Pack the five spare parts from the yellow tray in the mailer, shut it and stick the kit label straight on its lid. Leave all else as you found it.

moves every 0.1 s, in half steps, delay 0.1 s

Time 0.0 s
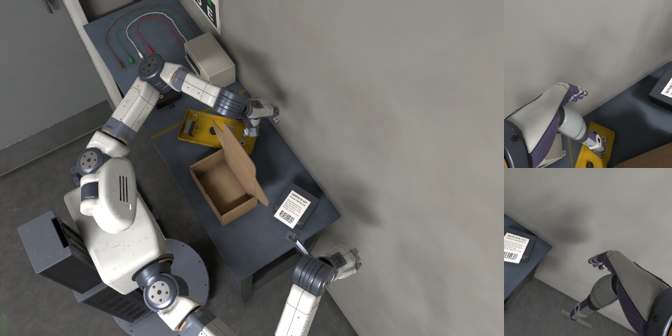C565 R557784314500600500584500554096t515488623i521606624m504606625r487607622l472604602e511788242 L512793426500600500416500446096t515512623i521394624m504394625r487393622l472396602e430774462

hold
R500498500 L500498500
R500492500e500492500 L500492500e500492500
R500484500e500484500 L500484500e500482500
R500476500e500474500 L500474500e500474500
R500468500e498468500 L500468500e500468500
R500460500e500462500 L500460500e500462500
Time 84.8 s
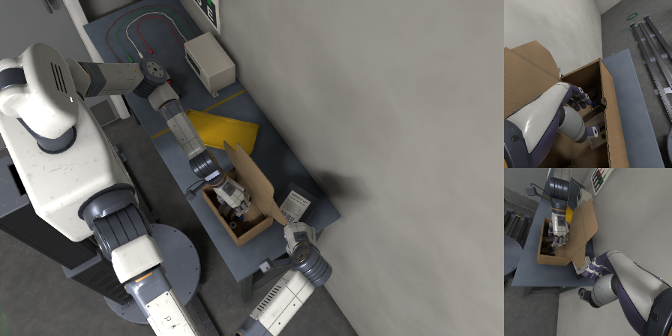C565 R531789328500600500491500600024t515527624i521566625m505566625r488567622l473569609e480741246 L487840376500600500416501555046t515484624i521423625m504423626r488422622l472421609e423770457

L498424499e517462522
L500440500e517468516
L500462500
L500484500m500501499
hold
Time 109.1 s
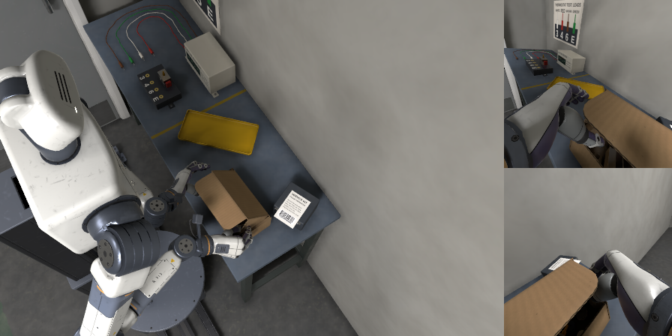C565 R500826351546560565587485453000t515538624i520554626m504550625r488547621l473549610e410781267 L466825391576561521515515402086t515504625i521403626m503403625r487402622l472402606e371796410

L451486521e436490504
L448494544e434484525
Rt495516494i500488495 L448496552e444480542
L466494551501504503500e463480550
L496488542501512509500e484484550
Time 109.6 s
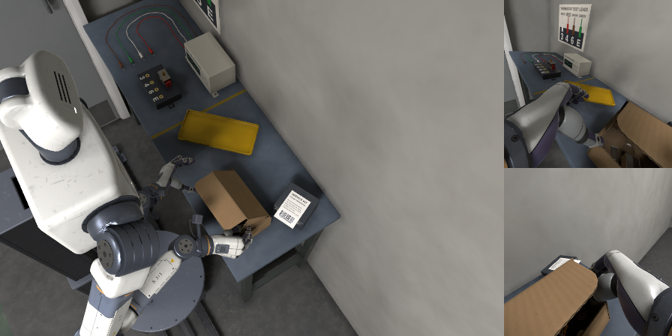C565 R500826351546560565587485453000t515538624i520554626m504550626r488547621l473549610e410781267 L453822399576561521515515402086t515504625i521403626m503403625r487402622l472402606e357792417

L522482537502518516500e501488550
L532480539502524522500e510488556
L533478541503528525500e514484562
L532476543503530525500e514480566
L533474541504528523500e520480562
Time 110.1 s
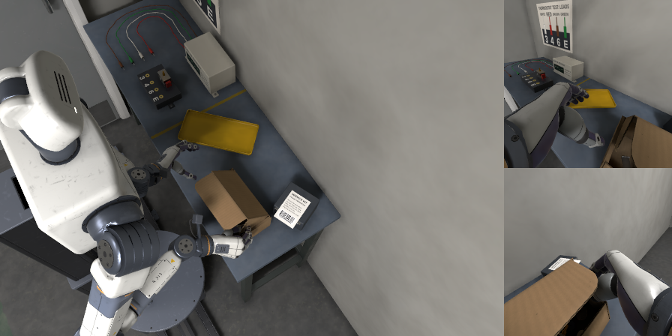C565 R500826351546560565587485453000t515538624i520554626m504550626r488547621l473549610e410781267 L458817408568573508492518402086t515504625i521403626m503403625r487402622l472402606e359788432

L533474537504528523500
L534472527504528523500
L532472511503528525500
L534468496503528525500
L533466483504530523500
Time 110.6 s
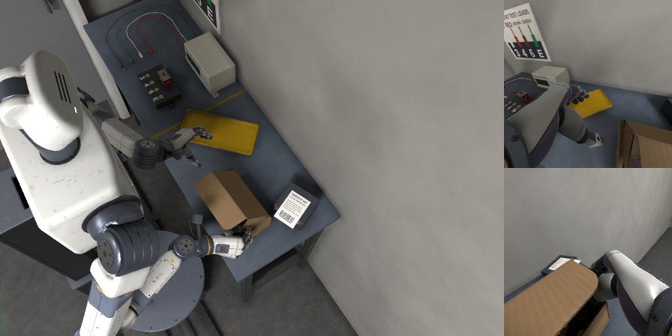C565 R500826351546560565587485453000t515538624i520554626m504550626r488547621l473549610e410781267 L465811414551586495464516408086t515504625i521403626m503403625r487402622l472402606e367785443

L534466475502528522500e563498515
L533466472501528524500e571498511
L534466469503530525500e578500506
L535468462504530523500e581502496
L535476445504528523500e590504480
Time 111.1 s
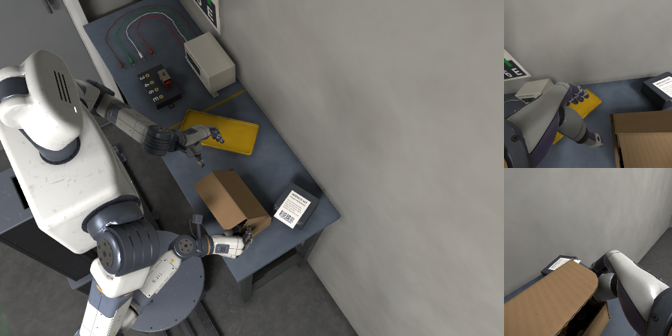C565 R500826351546560565587485453000t515538624i520554626m504550626r488547621l473549610e410781267 L473802407529595487439508421086t515504625i521403626m503403625r487402622l472402606e386785445

L537484424502526522500e598508460
L538492407503524520500e599510443
L537498398501522518500e597500442
L533504403502518516500e587494445
L529510419501516513500
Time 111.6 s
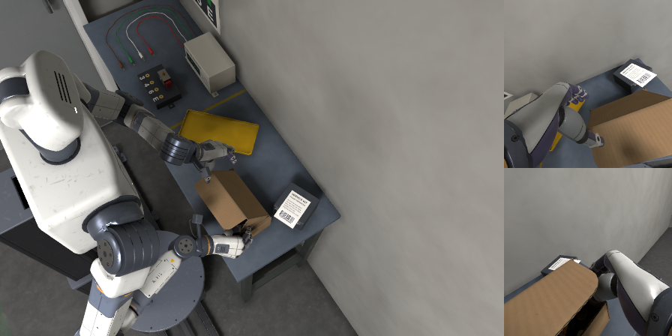C565 R500826351546560565587485453000t515538624i520554626m504550626r488547621l473549610e410781267 L482800385508599485423496436086t515504625i521403626m503403625r487402622l472402606e410785433

L520516439501512509500
L511526461500508504500
L506530481
L502530490499500502500
L502522496
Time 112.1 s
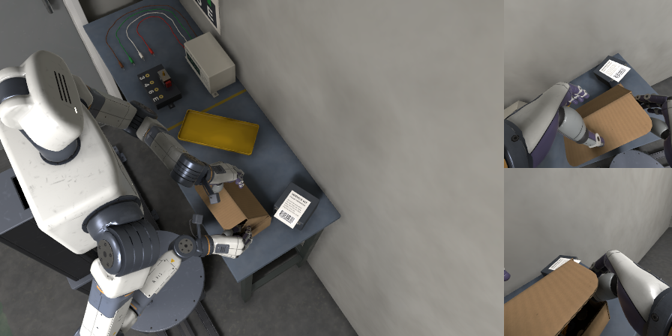C565 R500826351546560565587485453000t515538624i520554626m504550626r488547621l473549610e410781267 L485805374501599486419492442086t515504625i521403626m503403625r487402622l472402606e415786426

hold
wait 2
Rt497508497i500494498
Rt500499500i500499500
Rt500498500i500502500m500502500r500502500l500502500
Rt500496500i500504500m500505500r500505500l500505500
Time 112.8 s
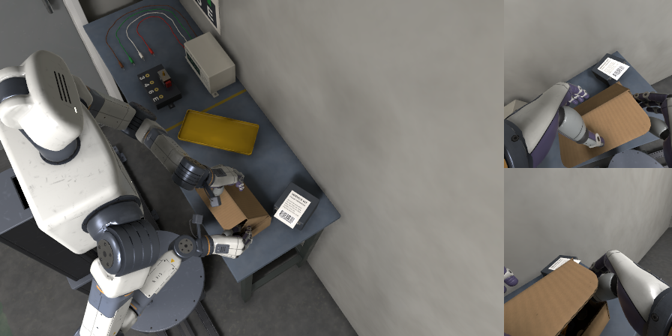C565 R500827351545561565587485454003t516535624i520556626m504551626r488548621l473550609e410781267 L485807373500599485419492442087t515504625i521403626m503403625r487402622l472402606e414786426

Rt499490500i500511500m500513500r500512501l500511500
Ri500514500r500517501l499514500
Rt500496500i501508499m500510500r500512500l500510500
R500500500i501501499r499507500l500507500 Lt499499500
Rl500505500
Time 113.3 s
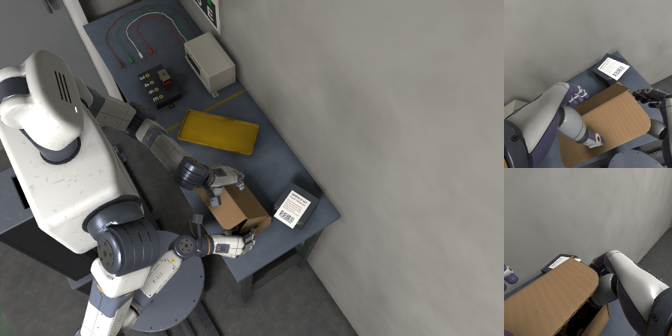C565 R499827352545561565588485454023t515528624i521567625m504565626r488565621l473565609e411781267 L485807373500599485419492442086t515504625i521403626m503403625r487402622l472402606e414786426

Lt499499499
hold
hold
R497498497
R490494492
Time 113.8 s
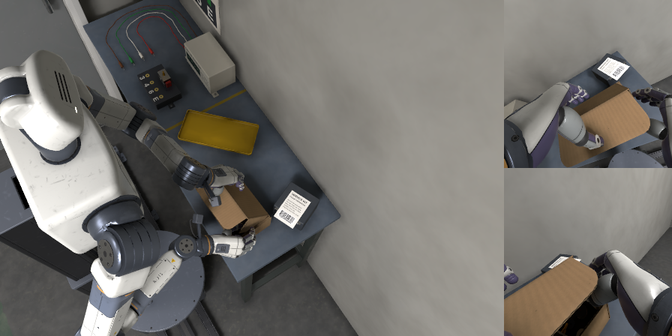C565 R499827352545561565588485454022t515528624i521566625m504566626r487566622l472568610e410781266 L485807373500599485419492442086t515504624i521403626m503403625r487402622l472402606e414786426

R480488485
R470482477 Lt500500501
R475480466
R491484453
R509490445
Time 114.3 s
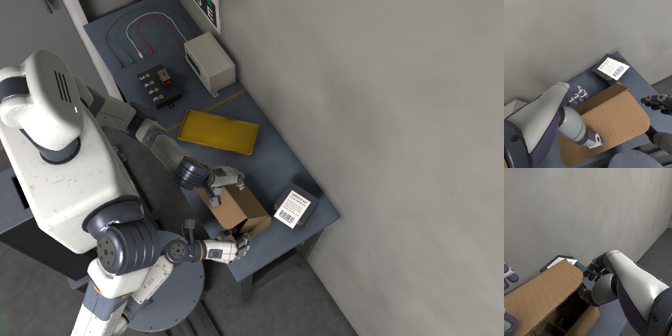C565 R494823344545561565588485454022t515528624i521566625m504566626r487566622l472568609e406774260 L485807373500599485419492442086t515503625i521403626m503403625r487402622l472402606e414786426

R523494443e519474454 L500502500
R528500457498496495500 L500506500
R526506485494490487500 L498512499501500498500t499500500
R521510506493484480500 L498520499
R522512515491480475500 L498526499501500498500
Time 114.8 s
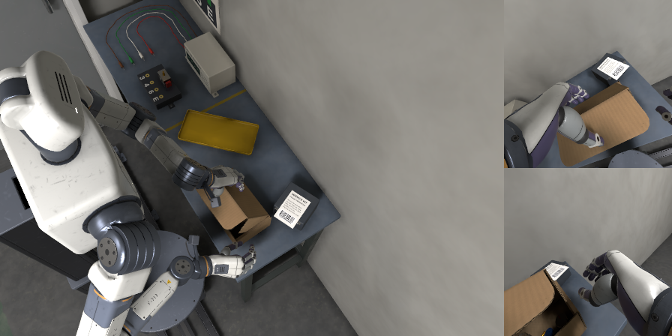C565 R500823337545559567589477461022t515528624i521566625m504566626r487566622l472568609e411772253 L485810373501599486419492442085t515503625i521403626m503403625r487402622l472402606e413787426

R526514517487478473500 L500528500
R526516515487478473500 L502528501e493500508
R528514516490478472500 L505528504
R528514516490476472500 L507528505499500502500t500501499
R527514518488476471500e586506485 L507528505498500504500
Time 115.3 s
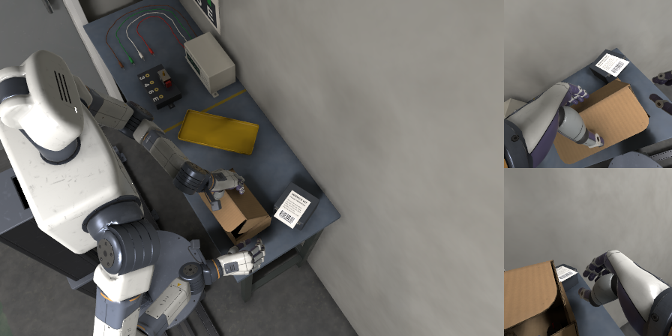C565 R507827341546555570586452482022t515528624i521566625m504566626r487566622l472568609e426775251 L486817374501599486419492442087t515505624i521403626m503403625r487402622l472402606e411787427

R525514519487476473500e609498482 L509526506496500505500
R525514519489478474500e637488482 L511524509496500505500t500498500
R527516518489478474500e653480491 L513524510495500507500t500497501
R529516514487478473500e649476506 L515524510m501500501
R529516514488476471500e639474520 L513526510t500496501
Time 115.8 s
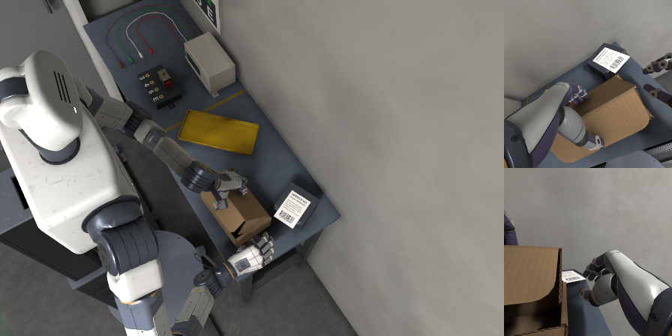C565 R514830346544551573572431505022t515528624i521566625m504566626r487566622l472568610e460772249 L488822375496598482420486442091t515508623i521402626m504401625r487402622l472402606e411787427

R528516516487476473500e624476531 L506528507505500493500t500494501i500501499
R527516518487478473500e609478540 L496528498514500482500t500492502m500502501
R526514515487478473500e596478545 L488528493519500473500t500492502
R526514515487476473500e582480548 L483528489520500472500t500492502m499503501
R526516517487476473500e572482551 L485528490520500472500t500492501
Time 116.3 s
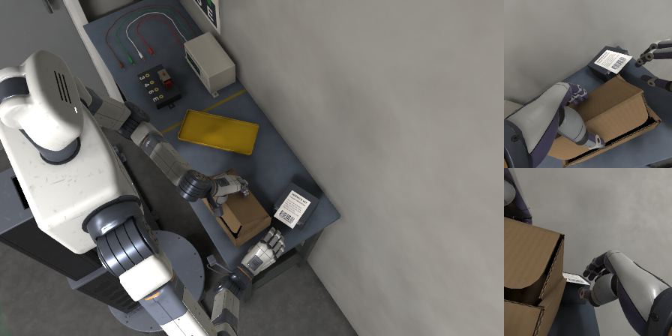C565 R521834350542548577550417525022t515528624i521566625m504566626r487566622l472568609e487766259 L488828375512599494419506442089t515505624i521403625m504400626r487402622l472402606e407789427

R527516519487476473500e563486553 L486526492518500473500t500493501
R526514517489478474500e551490551 L490520494512500481500i500500501m500505500
R524512514490480477500e541490547
R519510512490482481500e531494536 Lt500495501m500507500
R513506510493488486500e520496525 L498502499500500500500
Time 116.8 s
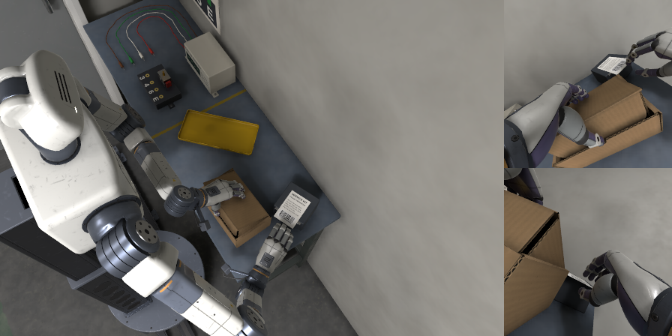C565 R527837354538547580524412540022t515528624i521566625m504566626r487566622l472568610e499764271 L487831374525597503421523444087t515503625i521402625m504400625r487401621l472402606e404790426

R507504505497494492500 Li500501500m499507500r500501500
Li500502500m500502500r500505500l500503501
Lt500492501i500504501
Lr500501500
Lr500501500
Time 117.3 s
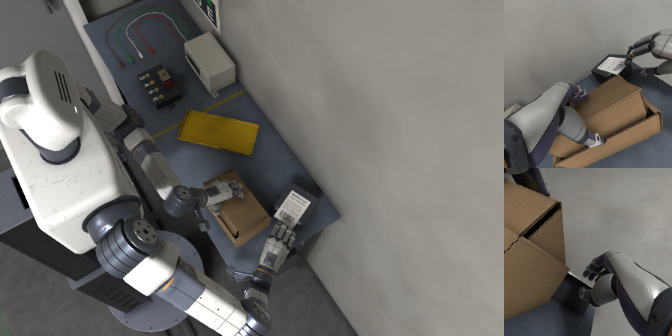C565 R528837354537547580520412542022t515528624i521566625m504566626r487566622l472568609e500764273 L486831374526597504421523444085t515502625i521403626m504400625r487403621l472405607e404790426

Lm500503500r500502501
Lt500495500
L498502499t500496500i500503500m500502500r500502500
L495494496t500499500i500501500m500501500r500501500
L490482494497500503500t500501500i500499500m500499500r500499500l500499500
L480470485493500508500m500499500r500499500
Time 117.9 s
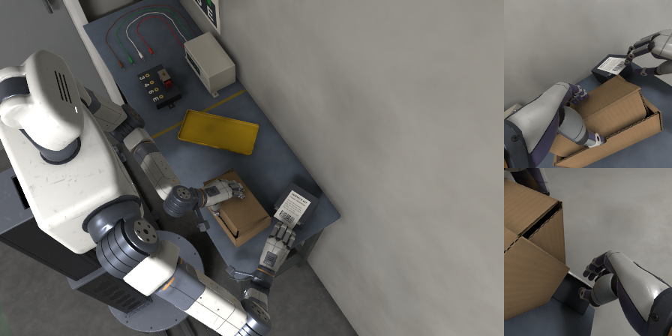C565 R528837354537547580520412542022t515528624i521566625m504566626r487566622l472568609e500764273 L485830374525597503420522444086t515502625i521402626m504400625r487403621l472405607e404790426

L473462481490500513500
L467456476489500517500t500502500m500501500r500497500l500494497
L465460475488500519500t500503500e502502490
L468486478490500513500i500499500l500497498e497504492
L474514483495500507500e490506494
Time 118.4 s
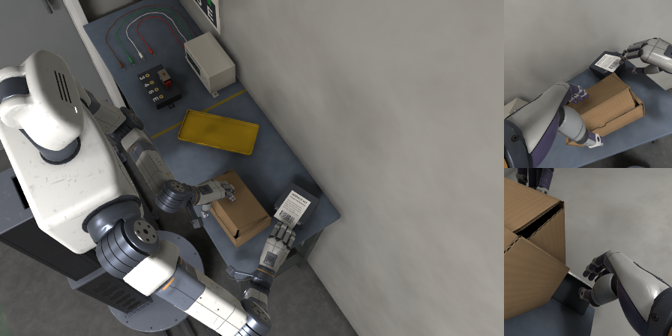C565 R528837354537547580520412542022t515528624i521566625m504566626r487566622l472568609e500764273 L476822367512599493419506442089t515505625i521401626m504400625r487400622l472401605e403791423

L479534487t500501500
L483542489
L486544492
L491540494m499504501l499497499
L494532498m499505501
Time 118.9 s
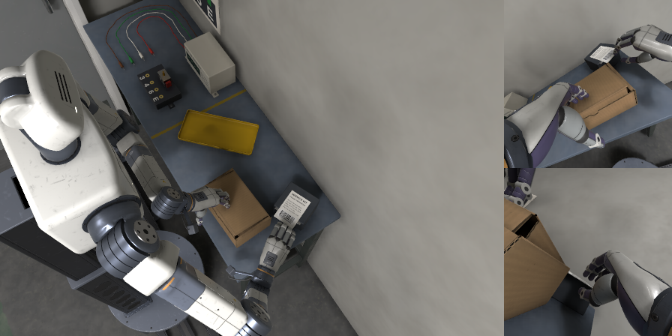C565 R528837354537547580520412542022t515528624i521566625m504566626r487566622l472568610e500764273 L473830365512599493419506442092t515506625i521401626m505397625r487400622l473403606e399793422

L496524498m499506501
hold
L500502500
L500488500m500504501
L502474501499502502500e510496506
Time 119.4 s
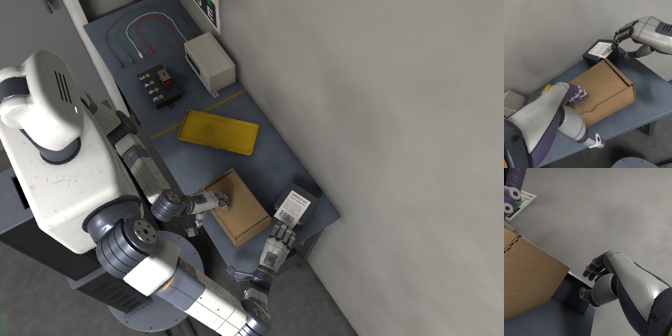C565 R528837354537547580520412542022t515528624i521566625m504566626r487566622l472568609e500764273 L472832365511599493418505442089t515506625i521401626m504403626r487400622l472400605e398793422

L505460509501512503500m500499500r500501500e517490522
L507456520503522503500m500497500e518482540
L510464530505530504500m500497499e514478555
L512476535505536504500e513474564
L512486535505540504500e512470565
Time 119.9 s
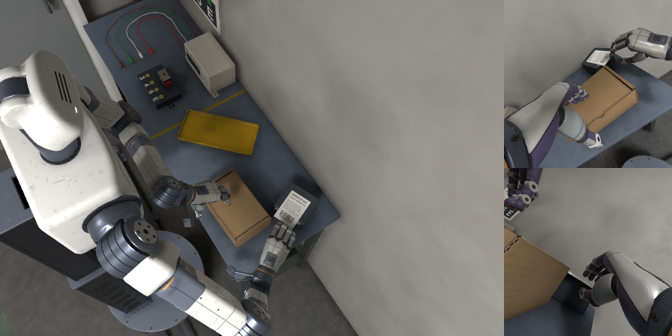C565 R528837354537547580520412542022t515528624i521566625m504566626r487566622l472568609e500764273 L474823370507600494408504460090t515506625i521401626m504401625r487400621l472400605e402789432

R500500500 L512486535505540504500e512466565
L512486535506540507500e511462563
L510486534506538507500e512460561
L510484534504538506500
L510486534504538506500
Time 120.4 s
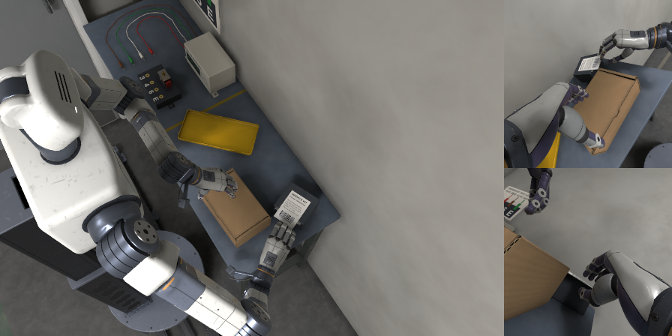C565 R528837354537547580520412542022t515528624i521566625m504566626r487566622l472568609e500764273 L477820379501600498400500495090t515506625i521401626m504401625r487400621l472400605e405779448

L512486535505540504500
L512486535505540504500
L510486534505538504500
L510486534506538507500
L510486534506538507500
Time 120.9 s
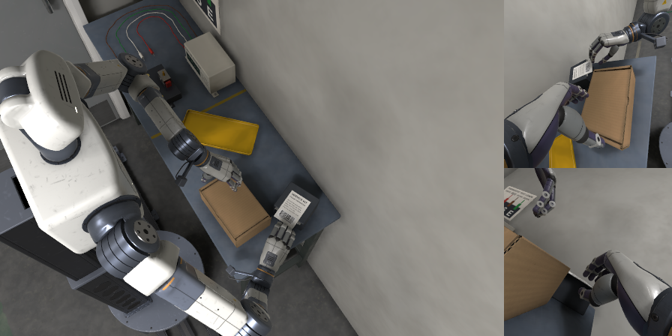C565 R528837354537547580520412542022t515528624i521566625m504566626r487566622l472568609e500764273 L479816388496600504405495530090t515506625i521401626m504401625r487400621l472400605e408767461

R501500503 L512484535504538506500e517442539
R503500508 L510484534505540504500
R507500516 L511486537505540504500
R512500524e511500522 L509488532504536506500
R514500529e515500528 L510488530504532506500
